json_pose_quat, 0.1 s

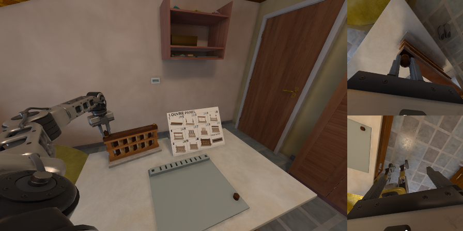R 320 -220 411, 0 0 -100, 0 -100 0, 110. L 301 710 216, 0 0 -100, 100 -1 0, 24. Base. Head 39 25. Camera 112 58 588, 70 57 -42, 63 -78 0
{"right": {"position": [0.320, -0.220, 0.411], "rotation": [0.001, -1.000, 0.000, 0.000], "gripper": 0.110}, "left": {"position": [0.301, 0.710, 0.216], "rotation": [0.002, -0.709, -0.705, -0.001], "gripper": 0.024}, "base": [0.000, 0.000, 0.000], "head": [0.681, 0.435]}

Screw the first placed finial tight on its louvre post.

{"left": {"rotation": [0.002, -0.861, -0.509, -0.002], "gripper": 0.017}}
